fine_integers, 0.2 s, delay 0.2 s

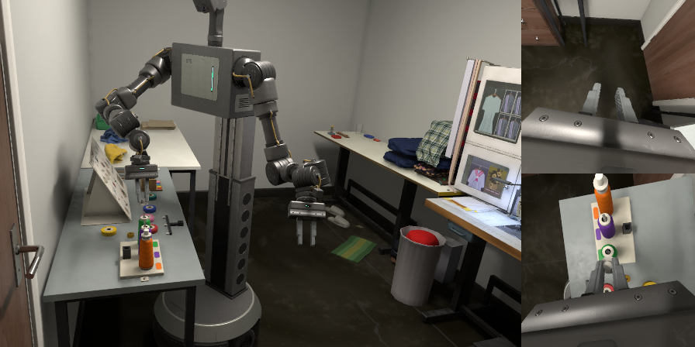R 497 120 185, 20 37 -91, 88 -47 0, 15. L 329 701 185, 49 41 -77, 64 -77 0, 28. Base. Camera 1307 1224 750, -76 -56 -31, -61 78 9
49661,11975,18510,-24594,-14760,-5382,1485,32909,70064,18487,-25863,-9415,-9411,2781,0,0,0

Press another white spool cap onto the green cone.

49913,12211,17923,-24577,-14732,-5437,757,32938,70007,18535,-25857,-9407,-9418,2781,4,0,-1
